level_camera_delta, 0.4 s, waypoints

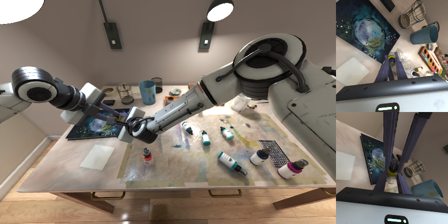R -228 381 375, -63 45 64, 38 -54 75, 32. L -234 341 350, 22 85 49, 54 -52 66, 22. Base. Head -2 42. Camera 459, 0 67 74, 100 0 0

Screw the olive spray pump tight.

R500501500500500500492 L500500499502507504515 B500500500 E500500
